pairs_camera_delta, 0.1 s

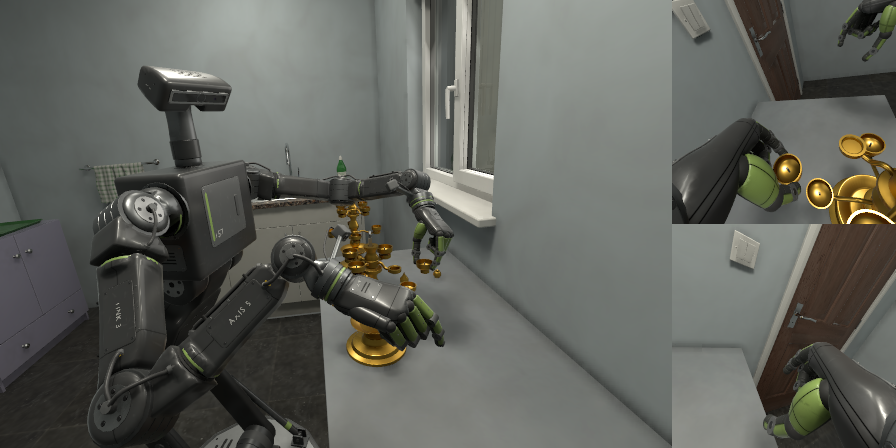R 122 177 507, 53 80 30, 72 -23 -65, 41, tips 15 8 124, 15 85 125, 6 43 74, -10 40 66, -22 39 60. L 222 95 815, -20 98 9, -57 -19 80, 23, tips 15 -20 124, 15 -70 125, 7 -45 62, -10 -43 56, -22 -42 51. Base. Camera 572, -8 -96 -28

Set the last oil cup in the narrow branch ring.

R: position x=+0 y=+0 z=+0 rotation rx=-0.1 ry=+0.0 rz=+0.0 thumb thumb_x=+0 thumb_y=+0 thumb_z=+0 index index_x=+0 index_y=+0 index_z=+0 middle middle_x=+0 middle_y=+0 middle_z=+0 ring ring_x=+0 ring_y=+0 ring_z=-1 little little_x=+0 little_y=+0 little_z=+0 | L: position x=-31 y=-29 z=-17 rotation rx=+0.2 ry=+4.4 rz=+1.8 grip=-15 thumb thumb_x=+1 thumb_y=-13 thumb_z=-3 index index_x=+1 index_y=+14 index_z=-3 middle middle_x=+0 middle_y=+0 middle_z=+0 ring ring_x=+0 ring_y=+1 ring_z=+0 little little_x=+1 little_y=+1 little_z=+0 | base forward=+0 left=+0 turn_left=+0.0
